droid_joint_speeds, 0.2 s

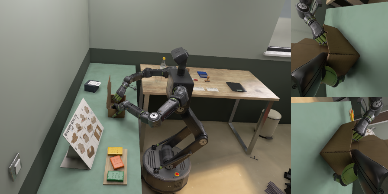R joints 60 43 -68 100 69 -45 -48, 555 -105 27, 56 -2 -83, 3 100 0, 34, tips 17 22 124, 21 72 125, 4 72 125, -13 73 121, -28 75 110. L joints 68 47 -79 97 80 -39 -55, 559 124 26, 56 0 -83, 0 100 0, 13, tips 14 -27 124, 21 -56 124, 3 -56 125, -13 -56 122, -28 -55 109. Torso joints 402. Base. Camera 458 1695 1130, -8 -86 -50, -100 4 9

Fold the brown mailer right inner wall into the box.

[0.12, 0.04, 0.06, 0.12, 0.06, -0.15, 0.09, 0.63, 0.000, 0.000, 0.000, 0.001, 0.005, 0.000, 0.000, 0.005, 0.003, 0.000, 0.000, 0.000, 0.000, 0.000, 0.000, 0.12, 0.05, 0.06, 0.10, 0.04, -0.15, 0.08, 0.62, 0.003, 0.007, 0.002, 0.000, -0.030, 0.002, 0.002, -0.029, -0.001, 0.000, -0.036, 0.000, -0.002, -0.037, 0.000, 0.001, 0.000, 0.000, 0.00]
